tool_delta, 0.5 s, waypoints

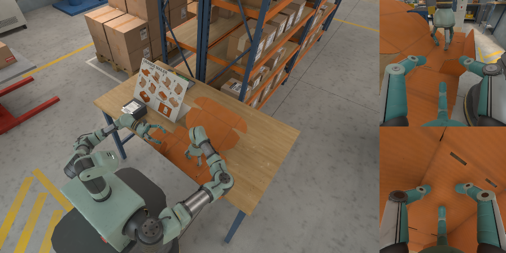R 50 1135 704, 0 100 0, -64 0 -77, 56, tips 0 -35 146, 33 17 146, -32 16 146. L -164 1069 804, 89 26 -38, -22 -48 -85, 74, tips 0 45 147, 39 -23 146, -39 -22 147. Base. Camera 1952, 1 76 64, 100 -1 0

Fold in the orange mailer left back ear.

R503499511500500500505t500500500i504496502m498505502 L519402485521502510499t500500500i501501500m500500500 B500500500
